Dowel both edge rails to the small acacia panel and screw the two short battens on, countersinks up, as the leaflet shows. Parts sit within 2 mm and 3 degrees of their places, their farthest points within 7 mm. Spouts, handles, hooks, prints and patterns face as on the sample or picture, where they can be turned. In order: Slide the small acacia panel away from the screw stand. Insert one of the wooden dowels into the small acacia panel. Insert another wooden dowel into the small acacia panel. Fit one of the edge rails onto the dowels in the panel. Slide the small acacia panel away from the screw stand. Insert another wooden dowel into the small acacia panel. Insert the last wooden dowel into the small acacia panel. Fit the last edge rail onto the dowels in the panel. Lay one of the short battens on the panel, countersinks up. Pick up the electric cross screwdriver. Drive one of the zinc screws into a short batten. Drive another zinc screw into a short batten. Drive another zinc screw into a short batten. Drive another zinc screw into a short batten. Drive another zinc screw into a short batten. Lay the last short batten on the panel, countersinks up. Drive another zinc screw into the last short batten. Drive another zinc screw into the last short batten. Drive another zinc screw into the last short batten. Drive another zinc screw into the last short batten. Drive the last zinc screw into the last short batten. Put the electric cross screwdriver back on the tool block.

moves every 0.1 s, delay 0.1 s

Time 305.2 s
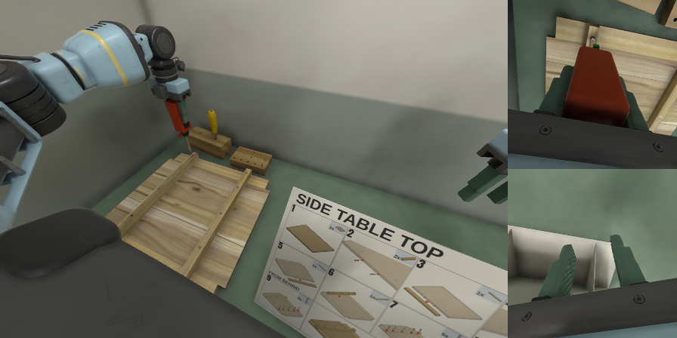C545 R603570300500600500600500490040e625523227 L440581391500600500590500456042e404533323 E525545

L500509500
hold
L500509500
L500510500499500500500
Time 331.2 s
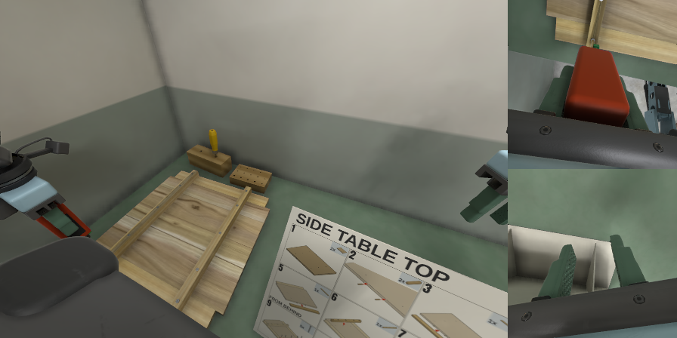C540 R602571299500600500600500490040e625526227 L402584307500600500591500458042e354538247 E525540

L500510500
L499510501
L499510501
L499510500500501500500
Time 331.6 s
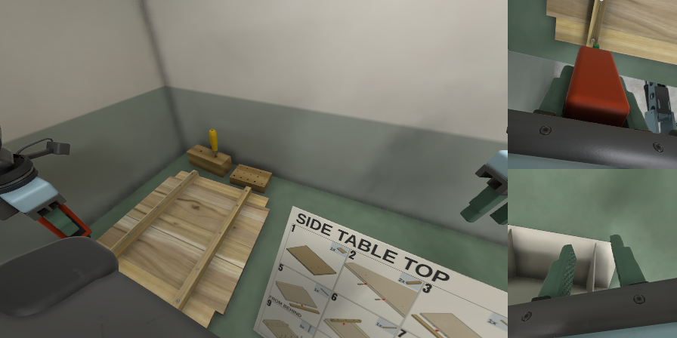C540 R602571299500600500600500490040e625526227 L402585307500600500591500458042e354538247 E525540

L500510500
hold
L500510501
hold
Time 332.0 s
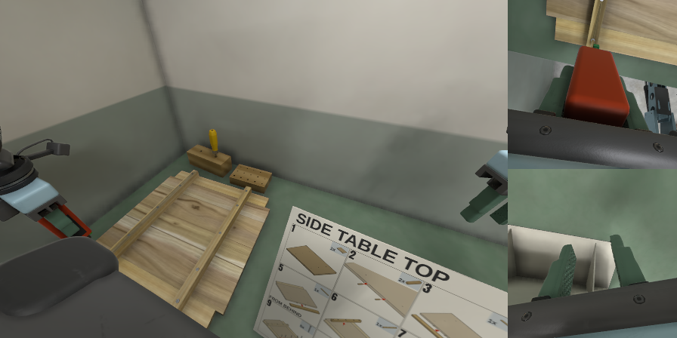C540 R602571299500600500600500490040e625526227 L402585307500600501591500458042e354538247 E525540

hold
hold
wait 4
L499500501
L500491502
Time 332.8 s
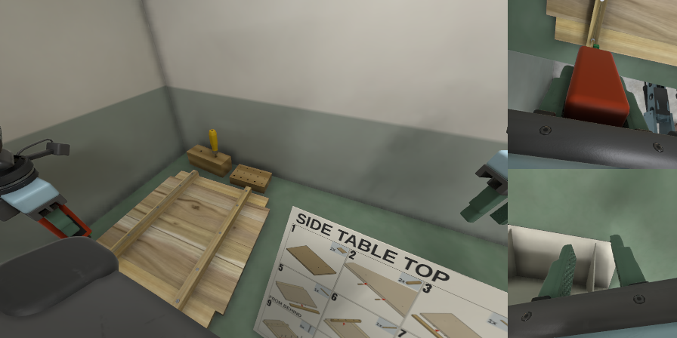C540 R602571299500600500600500490040e625526227 L402585307500600500591500459042e354538247 E525540

L505481509e500503517
L512476517e501504531
L520481530e505504549
L526489540
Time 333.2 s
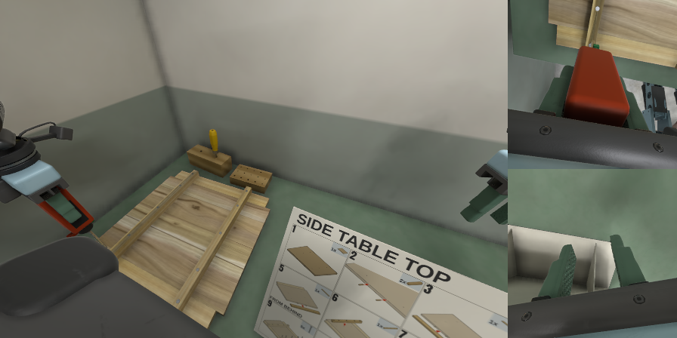C540 R603571299500600500600500490040e625526226 L406578313500600500590500457042e355538254 E525540

L528493545
L529494545
L529493544
L529493544
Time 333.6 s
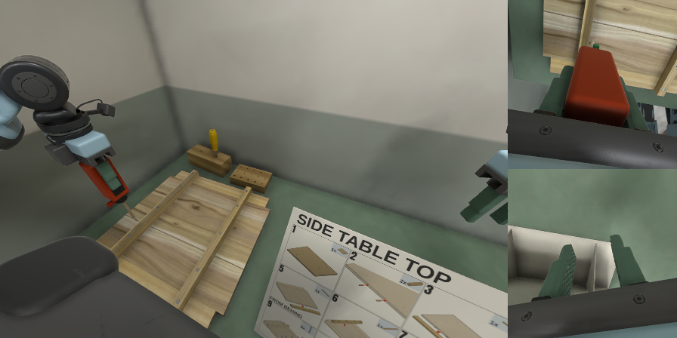C540 R603571299500600500600500490040e625526226 L419575332500600500590500457042e361541279 E525540

L528493544
L528494543
L525494539e532503537
L521494532e527499528
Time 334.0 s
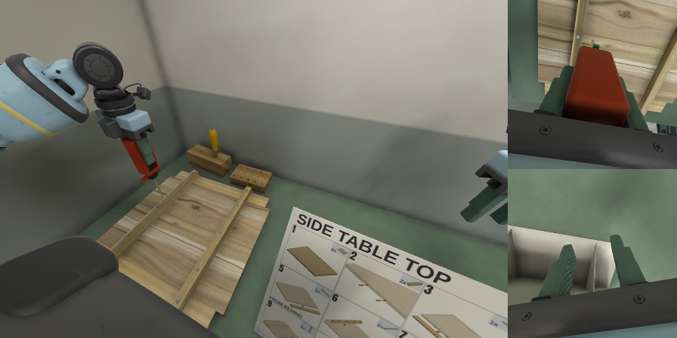C540 R603571299500600500600500490040e625526226 L431572350500600499590499457042e375545301 E525540

L512496519
L503498506
hold
hold
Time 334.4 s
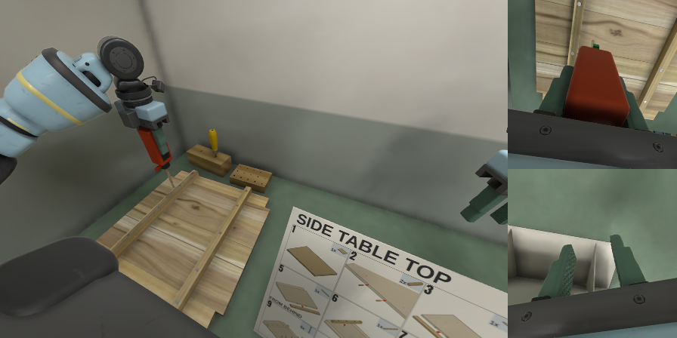C540 R602571299500600500600500490040e625526226 L436571357500600500590500457042e383545309 E525540

hold
hold
L500500500
hold
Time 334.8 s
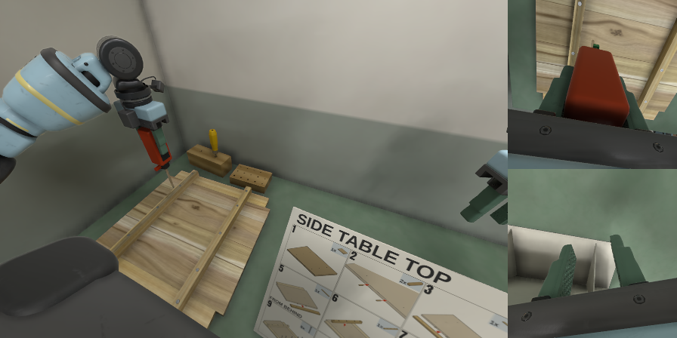C540 R603571299500600500600500490040e625526226 L436571357500600500590500457042e382545309 E525540

hold
hold
B500502497
B501508489
B502515478
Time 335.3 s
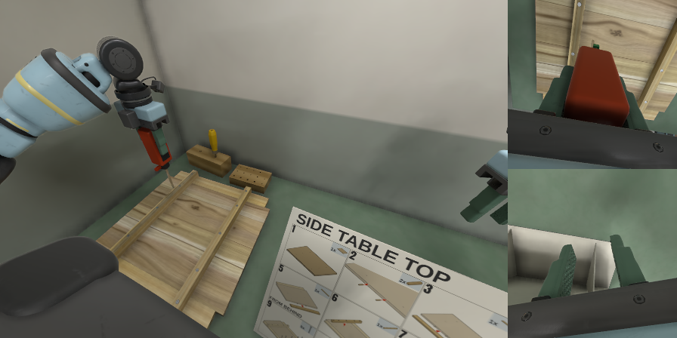C540 R602571299500600500600500490040e625526227 L436571357500600500590500457042e382545308 E525540

B504522468
B505528460
B505531455
B505531454
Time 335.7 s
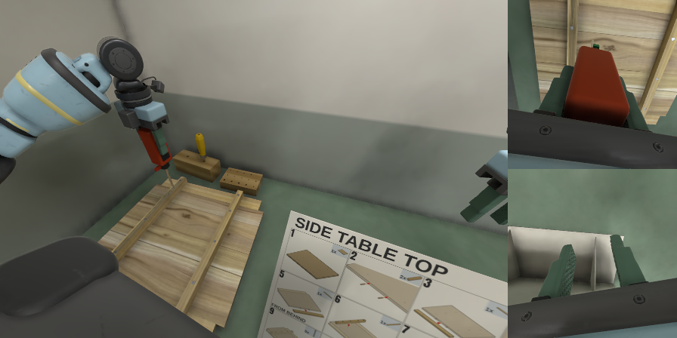C540 R603571299500600500600500490040e626526228 L436571357500600500590500457042e382545306 E525540

B505529456
B505525462
B504520471
B502513481
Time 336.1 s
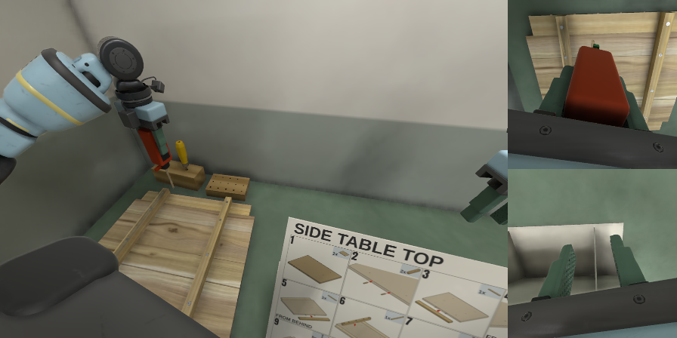C540 R603571299500600500600500490040e626526227 L436571357500600500590500457042e382545307 E525540

hold
hold
hold
L501499500
